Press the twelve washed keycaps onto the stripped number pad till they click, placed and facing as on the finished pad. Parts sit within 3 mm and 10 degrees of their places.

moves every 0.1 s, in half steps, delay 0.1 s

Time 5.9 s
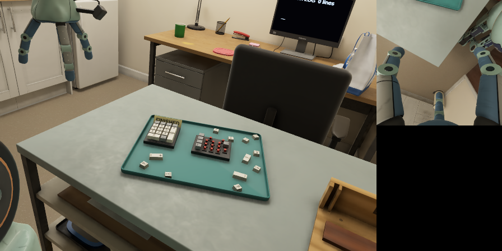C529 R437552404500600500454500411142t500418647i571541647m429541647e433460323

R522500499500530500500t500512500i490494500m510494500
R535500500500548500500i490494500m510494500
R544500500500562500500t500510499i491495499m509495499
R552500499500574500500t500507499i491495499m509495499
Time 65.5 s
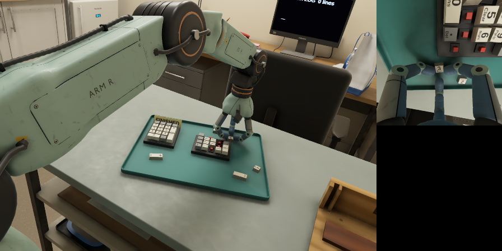C529 R550610437500600500424500564019t500483632i515509633m485509632e497523373

Rt500500499i498498498m501499499
hold
R500496500t500503498i496497497m501499498
R500488500i497497499
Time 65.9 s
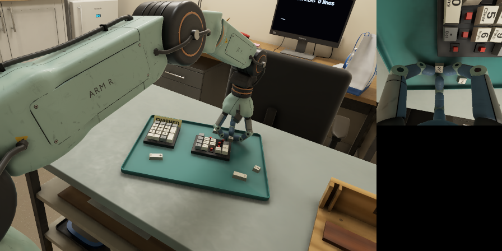C529 R550610437500600500424500564016t500482633i514509633m488507632e497523373

R498482496500510500500
R495482489500528500500
R490482483500548500500
R487480475500566500500
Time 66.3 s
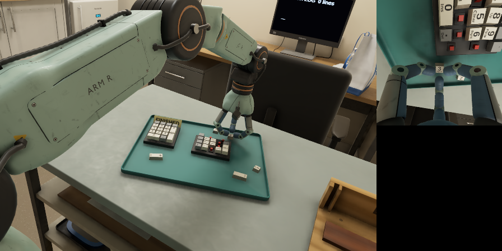C529 R550607436500600500430500571015t500483633i514509634m489507631e496520372

R485478472500578500500
R484480470498586501500
R484486470498586501500
R484490470500588500500
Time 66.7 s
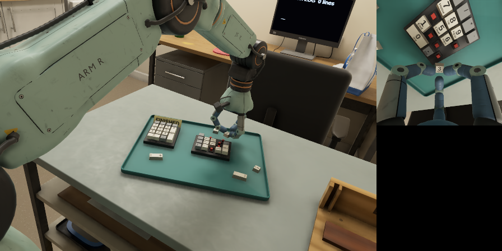C529 R547603430500600500479500598015t500484633i514509634m489507631e493509369

R482494469500588500500
R484498470500582500500
R486502473498574501500
R489504481498556501500
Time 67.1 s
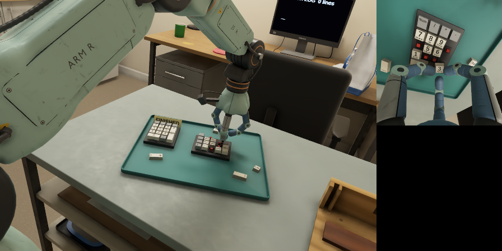C529 R543601423500600500542500591015t500484633i514509634m489507631e489501366

R493504488500538500500
R498502495500518500500
hold
hold
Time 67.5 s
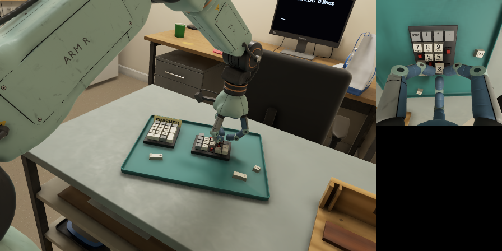C529 R541602420500600500567500574015t500484633i514509634m489507631e488499365

hold
hold
R499508498505492498500
R501514497510484498500
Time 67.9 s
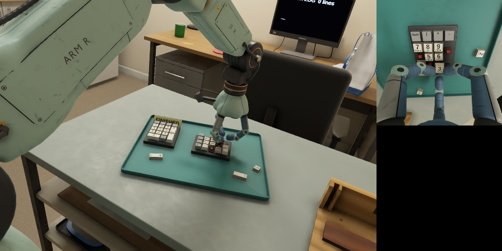C529 R541602420500600500567500575015t500484633i514509634m489507631e488499365

R502512499
R500510500504496498500
hold
R500502500
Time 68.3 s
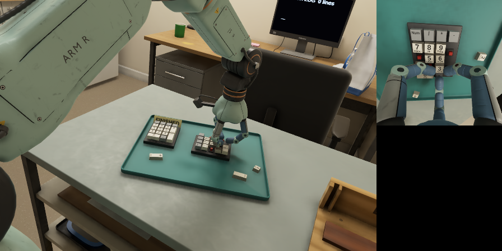C529 R541605420501600505561495579015t500484633i514509634m489507631e488498364

hold
hold
Rt500501499
R500500500500498500500t500501500i499499499
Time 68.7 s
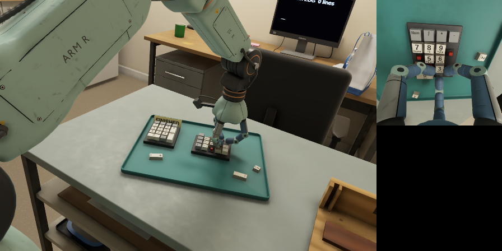C529 R541605420501600505561495579015t500484633i514509634m489507631e488498364

Rt500499500i501501500m499501500
Rt500497500i503502500m497502500
Rt500494500i505503500m495503500
R500498500i506503500m494504501
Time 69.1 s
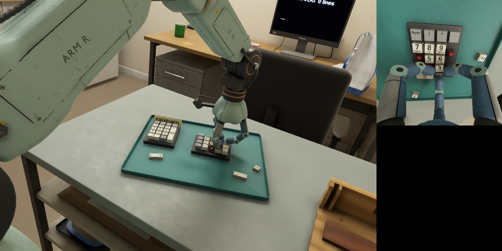C529 R541605420501600505561495579018t500482633i515510634m487508631e488498364

R500488500i504501499m495503501
R501480502500506500500m496502501
R500484509498524501500
R497492517499544503500
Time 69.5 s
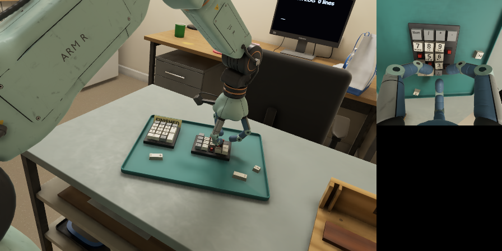C529 R542602421502600505564495577029t500477633i520512633m482511632e488497364

R495498528500566504500
R494498536500586504500
R494502540497596503500
R492506541497600503500
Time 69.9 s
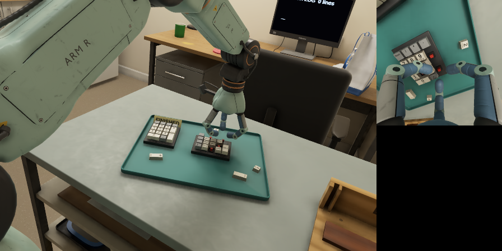C529 R541602427501600503594498533029t500477633i520512633m481511632e488500366

R494510540499602503500
R493512543499604503500
R494516540498600501500
R495518537498592501500
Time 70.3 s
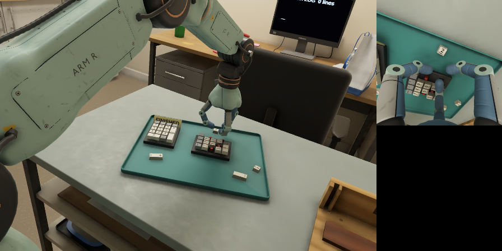C529 R539604436500600501591500460029t500477633i520512633m481511632e489509371

R494516531500578500500
R496514521500558500500
R499506512500530500500
R500502504500510500500
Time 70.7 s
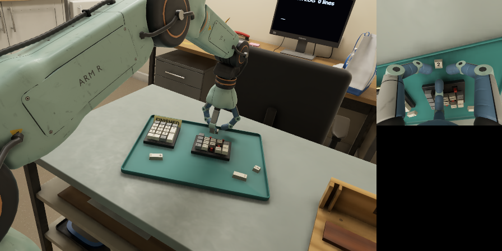C529 R538607441500600500560500420029t500477633i520512633m481511632e490517375

hold
hold
hold
R500508500
R498516501
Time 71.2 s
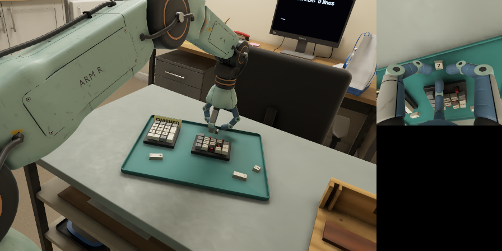C529 R538607442500600500558500419029t500477633i520512633m481511632e490518375

R498516501
R500512500
hold
hold
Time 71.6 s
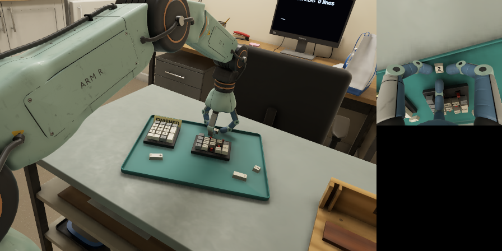C529 R538610442500600500558500419029t500477633i520512633m481511632e490519376

hold
Rt500506500i496497500m504498501
hold
Rt500506500i495497500m504498500
Rt500504500i495497500m505497500
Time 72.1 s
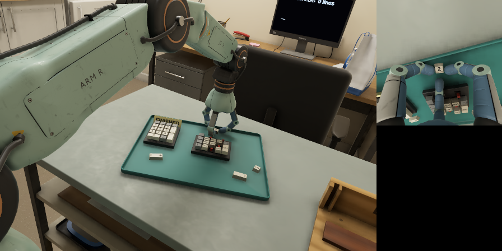C529 R538610442500600500558500419022t500482633i517510633m484510633e490519376

Rt500504500i495497500m505497500
Rt500500499i498499499m501499499
Rt500500498i498498497m500500498
hold
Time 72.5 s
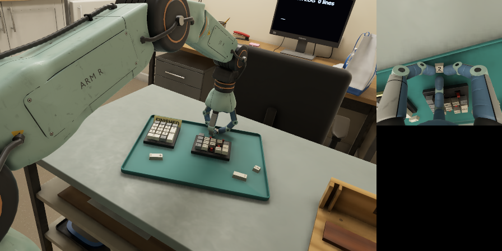C529 R538610442500600500558500419016t500483633i515509634m487507632e490519375

R500496500t500503498i497497498m502499499
R500486500t500503499m502499500
R500480496500490500500
R502480484500470500500
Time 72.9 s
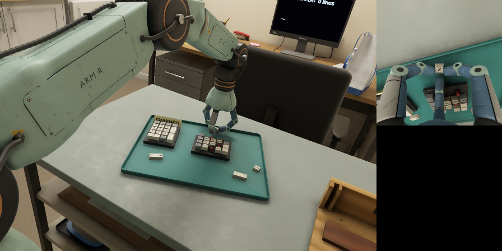C529 R538608442500600500559500419015t500483633i514509633m488507631e490519375

R503478472500448500500
R503478462500428500500
R505480456500414500500
R505482452500406500500
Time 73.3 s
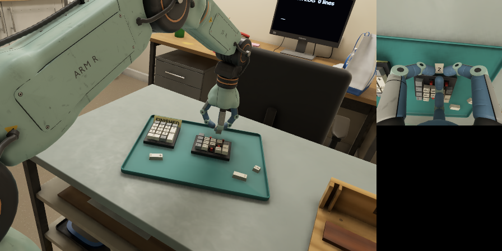C529 R538604435500600500588500452015t500483633i514509633m489507631e489511372

R504484450500402500500
R506488449500400500500
R504494450498402501500
R503498453498408501500
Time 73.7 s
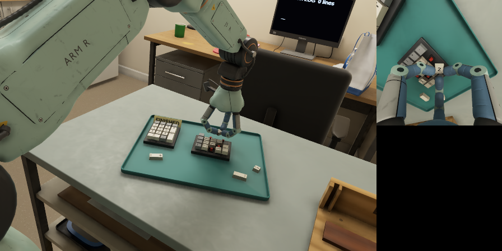C529 R539601424500600501597500523015t500483633i514509633m489507631e487500367

R505502461498420501500
R504506470500436500500
R502510479500456500500
R500506489
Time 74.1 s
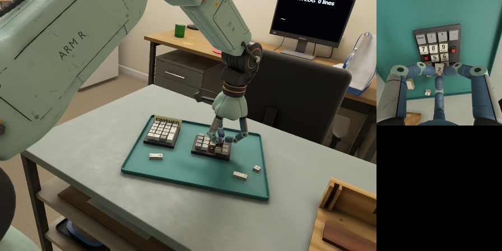C529 R540602416500600501571500570015t500483633i514509633m489507631e487496363

hold
hold
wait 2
R501506502497496499500
R503512501497492497500
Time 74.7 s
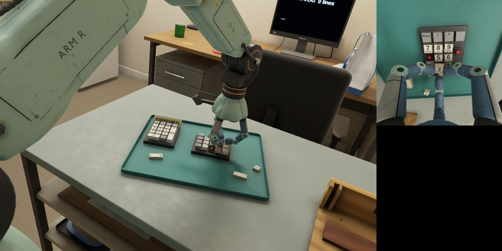C529 R540602416500600500568500573015t500483633i514509633m489507631e487495363

R500512500497494499500
R500510500
hold
hold
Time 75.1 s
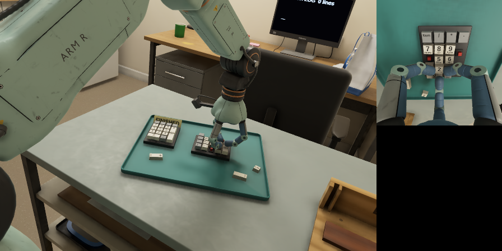C529 R540605416501600498566501575015t500483633i514509633m489507631e488497364

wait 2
R500500500500498500500t500501499i499498499
Rt500499500i499500500
Rt500498500i502501500m498501500
Rt500496500i504502500m496502500
